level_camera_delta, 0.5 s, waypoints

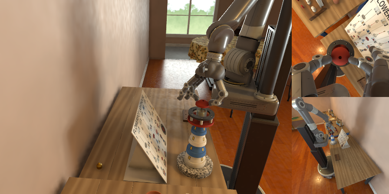R 244 411 811, -17 96 -22, -73 3 68, 46, tips 0 -36 159, 30 95 176, 0 33 161, -30 95 176. Base. Camera 759, 0 43 90, 100 -1 0

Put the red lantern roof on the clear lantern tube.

R500511500500500500485t500504499i500500500m500494498r500500499 B500500500
